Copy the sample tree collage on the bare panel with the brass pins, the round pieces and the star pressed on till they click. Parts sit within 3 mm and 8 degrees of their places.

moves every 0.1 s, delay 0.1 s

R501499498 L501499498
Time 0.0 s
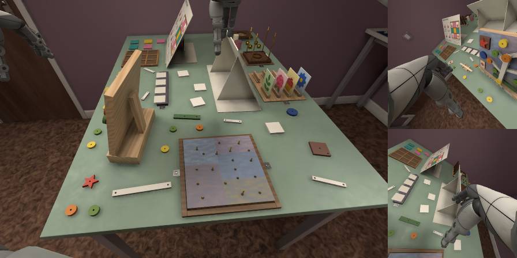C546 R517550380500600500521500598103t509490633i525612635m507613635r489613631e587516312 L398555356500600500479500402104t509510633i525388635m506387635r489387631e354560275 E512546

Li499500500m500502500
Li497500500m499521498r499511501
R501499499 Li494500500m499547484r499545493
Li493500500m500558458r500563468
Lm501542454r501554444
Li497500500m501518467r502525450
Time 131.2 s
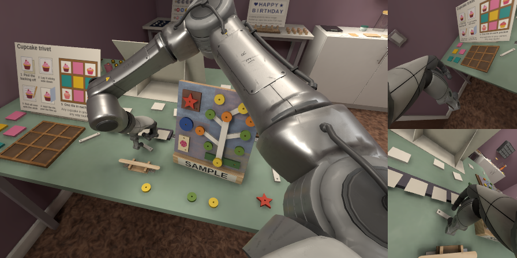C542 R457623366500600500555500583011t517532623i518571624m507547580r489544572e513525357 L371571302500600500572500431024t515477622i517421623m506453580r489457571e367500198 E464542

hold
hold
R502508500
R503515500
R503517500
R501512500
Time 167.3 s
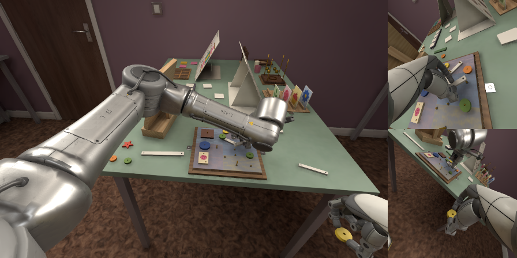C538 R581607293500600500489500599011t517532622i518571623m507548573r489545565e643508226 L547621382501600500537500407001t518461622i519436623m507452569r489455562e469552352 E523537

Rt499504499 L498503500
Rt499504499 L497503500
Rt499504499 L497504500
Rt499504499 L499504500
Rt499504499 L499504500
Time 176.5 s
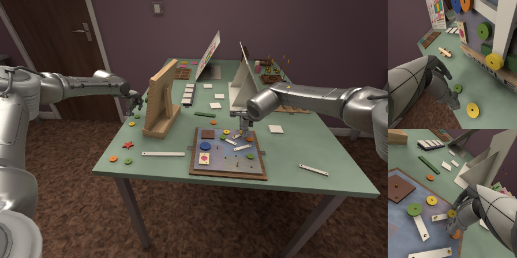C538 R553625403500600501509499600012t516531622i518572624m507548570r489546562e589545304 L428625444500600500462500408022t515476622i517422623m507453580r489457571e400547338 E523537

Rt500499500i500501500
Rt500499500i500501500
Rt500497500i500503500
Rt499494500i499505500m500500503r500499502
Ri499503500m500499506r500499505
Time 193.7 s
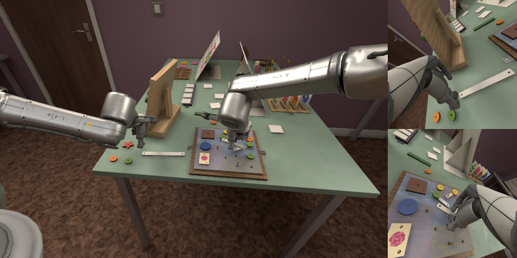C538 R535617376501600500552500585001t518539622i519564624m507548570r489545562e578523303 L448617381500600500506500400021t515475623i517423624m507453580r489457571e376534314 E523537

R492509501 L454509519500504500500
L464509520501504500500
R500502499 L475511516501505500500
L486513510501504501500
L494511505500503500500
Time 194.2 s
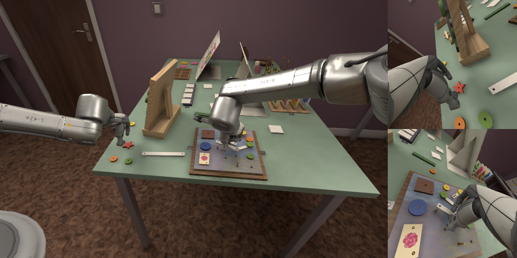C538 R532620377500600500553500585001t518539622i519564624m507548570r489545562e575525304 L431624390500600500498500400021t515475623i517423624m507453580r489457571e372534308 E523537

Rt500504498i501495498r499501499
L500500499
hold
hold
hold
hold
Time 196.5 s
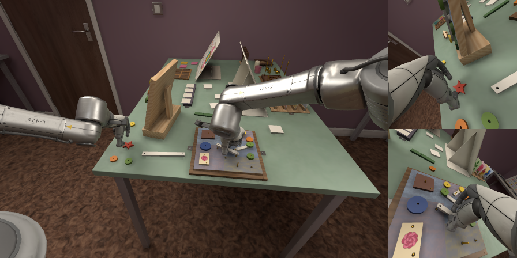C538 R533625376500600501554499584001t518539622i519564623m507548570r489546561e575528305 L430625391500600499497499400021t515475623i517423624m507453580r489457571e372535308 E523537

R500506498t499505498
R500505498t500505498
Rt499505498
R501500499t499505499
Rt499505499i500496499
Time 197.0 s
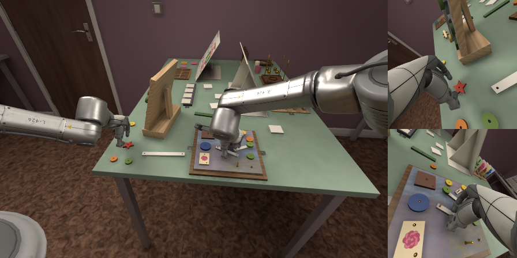C538 R533627376500600501554499584001t518539622i519563623m507548570r489546561e575529305 L430625391500600499497499400021t515475623i517423624m507453580r489457571e372535308 E523537

Rt499505499
Rt500504499i501497499 L500500499
Rt500501499i501499499 L500507498
R500499499t500499500i500500499 L500514498
R500498499i500501500 L500516499
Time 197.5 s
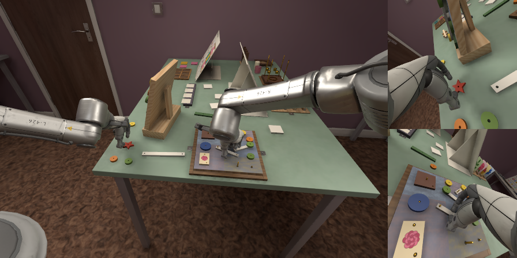C538 R533627376500600501554499584001t518538622i519564623m507548570r489546561e575529305 L430628391500600499497499400021t515475623i517423624m507453580r489457571e373536309 E523537

Rt500499500 L500512499
R500495498499500500500t500499500i500501500 L501508498
R500492498t499497500i499503500 L501505498t500498500i500502500
R501488499t499496500i499504500 L501503498t501494499i501505500
R501487499m500499505r500498504 Lt501494500
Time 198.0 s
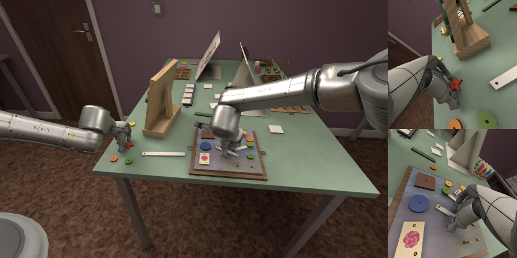C538 R533624376500600500554500584007t517534622i518568623m507548570r489546562e575528305 L430632391500600500497500400017t516472622i517425623m507453580r489457571e373538311 E523537

R501488499m500500506r501498507 Lt501495500
R500491499500500499500t500499500m500500507r501498507 Lt500496500i500504501
R500494499t500499500m499500505r500499505 Lt501495500i500504501
Rm499500504r500500503 Li500504501
Rr500500502 Lt501495500i501504500
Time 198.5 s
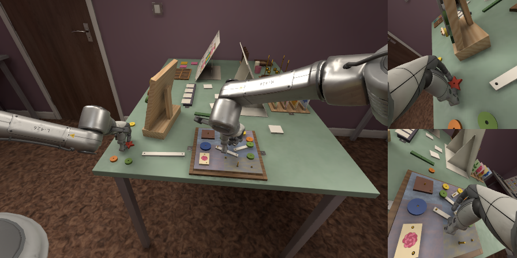C538 R533621376501600500554500584009t517532622i518569624m506547579r489544570e575525304 L430632391500600500497500400008t517465622i518429623m507453580r489457571e373538311 E523537

Lt500499500i500501500
Lt500497499i500503499m500500499r500500499
Lt500496499i500504499m500500496r500500497
L500501498t500496499i501505499
L500495498500500501500t500496499m500500497r500500497
R501498499 L502486497t500497499m500500497r500500497
R502489498 L507473494500498500500t500496499m500500497r500500497
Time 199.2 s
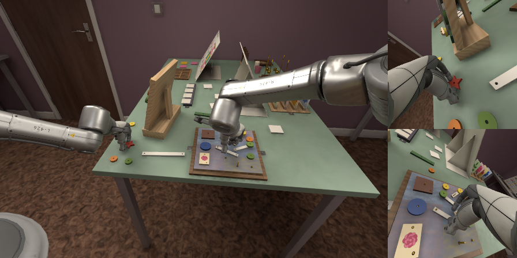C538 R533621376501600500554500584009t517532622i518569624m506547579r489543571e575525304 L430631391500600500497500400007t517465622i518429623m507453576r489457568e373537310 E523537

R505477495t500498500i500501500 L514464489500496500500
R514471488t499495500i499505500 L525462483500493500500t500496499m500500497r500499497
R525471481t499492500i499508500e523474486 L535464479500491500500e508492508
R533475477t499492500i499508500e529474482 L545472480500490501500e517497522
R536477475e532476479 L551481485499490501500t500495499m500499498r500499498
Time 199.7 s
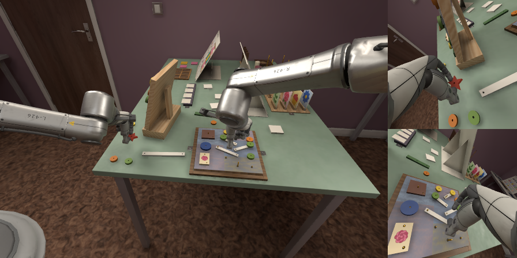C538 R540609371500600501554499584018t516527622i517576624m506547580r489543571e585514298 L442614384501600500508500400007t517465622i518430623m507453571r489456564e375533312 E523537

R536477474499500500500 L555491494499491500500
R535473475 L557497502500493500500
R534470476 L556502511500495501500
R533468476 L554504518
R532468476 L551504524
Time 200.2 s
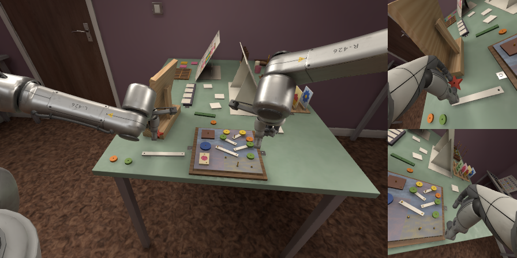C538 R559594358500600501554499584024t515523622i517579624m506547580r489543571e602501283 L472612386499600499521499402007t517464622i518430623m507452570r489455562e395538334 E523537

R532468476 L549503527e547509531
R532468476 L548502530501502499500e546507526
R532468476 L548501530501503499500
R529471479e522489468 L549501524
R525475482e517491472 L551501517
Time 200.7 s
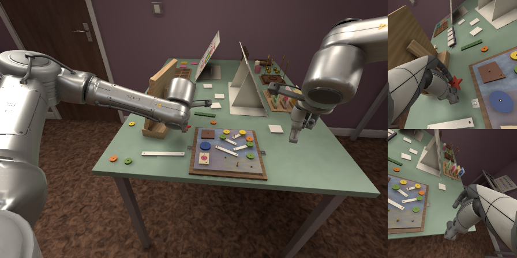C538 R575578346500600501554499584024t515523622i517579624m506547580r489543571e616493265 L497614401500600499518499402007t517464622i518430623m507452570r489455562e419542347 E523537

R518482486 L546505507501498500500
R512488490 L537509499501496500500
R507492494 L523511496501496500500
R503495497 L511512496501497499500
L503508498
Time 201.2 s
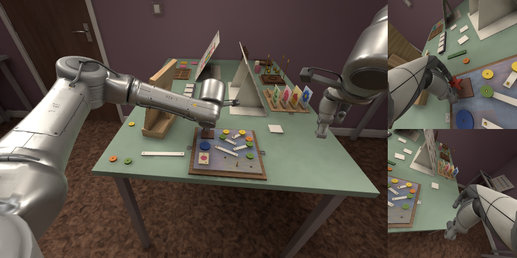C538 R581572342500600500554500584024t515523622i517579624m506547580r489543571e619491257 L513618402499600499523499403007t517464622i518430623m507452570r489455562e435548352 E523537

L499504499
L499501499501500500500
hold
hold
R500499498
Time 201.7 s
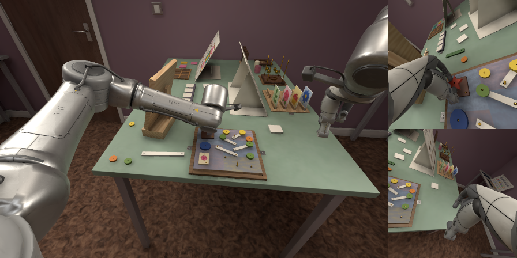C538 R581572342500600500554500584024t515523622i517579624m506547580r489543571e620491257 L514620402500600500524500403007t517464622i518430623m507452570r489455562e435549352 E523537

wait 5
R499500499 L499499499
hold
R499499499
hold
hold
L500502498499497500500
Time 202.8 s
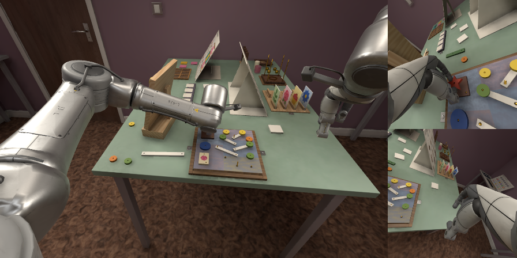C538 R581572342500600500554500584024t515523622i517579624m506547580r489543571e620491257 L514620402500600500524500403007t517464623i518430623m507452570r489455562e435549352 E523537

L500505498499495499500
L501506498499496499500
L500504499
L499503499
L498503500
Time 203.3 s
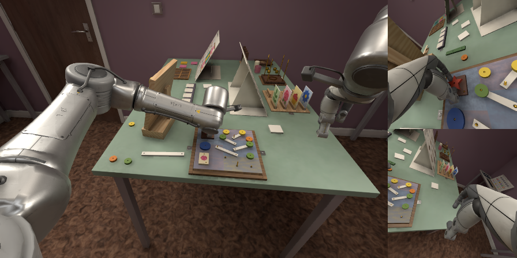C538 R581572342500600500554500584024t515523622i517579624m506547580r489543571e620491257 L514623402501600499529498404007t517464623i518430623m507452570r489455562e436550352 E523537

L499504500e502501501
L500504499
L500503499
hold
hold
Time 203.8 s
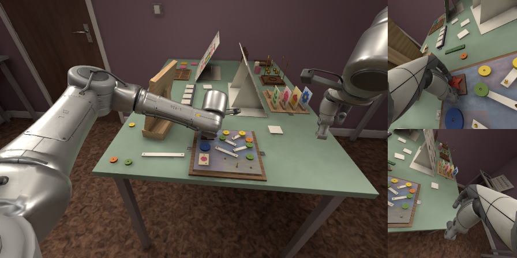C538 R581573342500600500554500584024t515523622i517579624m506547580r489543571e620491258 L514626402501600499529498404007t517464622i518430623m507452570r489455562e437552352 E523537

hold
Lt500498499i500502500
Lt500501500i500501500
Li500499500
hold
Lt500501500i500498500
hold
Lt499506500i499495500m500500501
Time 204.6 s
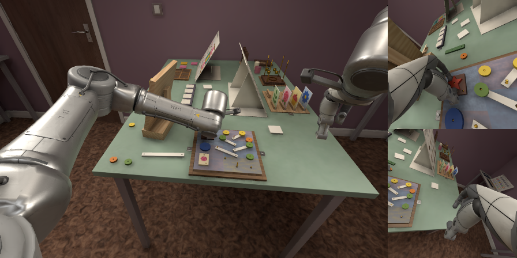C538 R581573342500600500554500584024t515523622i517579624m506547580r489543571e620491257 L514626402501600499529498404011t517467622i518427623m507452570r489455562e437552352 E523537

Lt499509500i499495500m500501505r500501504
Lt499507500i499495500m500500507r500501506
Lm500500507r500501506
L500498499i500498500m500500505r500501505
Lm500500503r500501504
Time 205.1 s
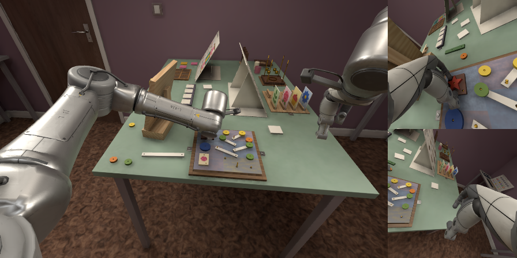C538 R581573342500600500554500584024t515523622i517579624m506547580r489543571e620491257 L514626402501600499529498404021t516474622i517421623m507453578r489457569e437552352 E523537

L500497499i500500501m500500502
L500495499i500502500
L500493499
L500491499501500501500i500503500
L501492500t500496500i500503500
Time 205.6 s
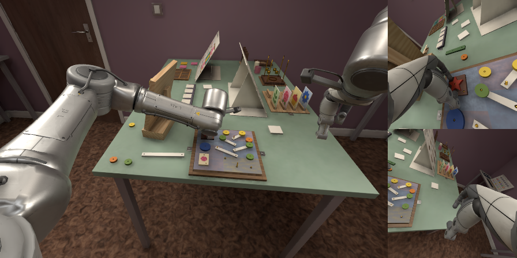C538 R581573342500600500554500584024t515523622i517579624m506547580r489543571e620491257 L514623402501600499529499404020t516474622i517423623m507453580r489457571e437551352 E523537

L504494501501500501500t501495500i501506500
L504497502t501495500
L503499501t501495500i501505500
Lt501495500i500505500
Lt500498500i500501500
